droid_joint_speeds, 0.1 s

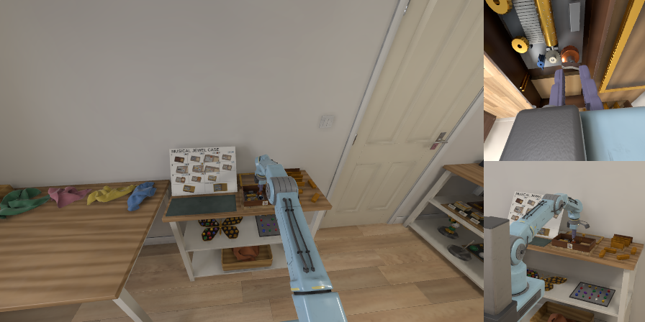R joints 1 70 0 41 -22 78 -120, 781 -17 870, 6 0 -100, 99 11 6, 21. Torso joints 525. Base. Camera 29 175 1535, 85 -8 -52, -10 -100 0

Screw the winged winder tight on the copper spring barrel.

[-0.12, -0.01, -0.34, 0.03, 0.35, -0.03, 1.91, 0.71, 0.000, 0.000, 0.000, 0.00]
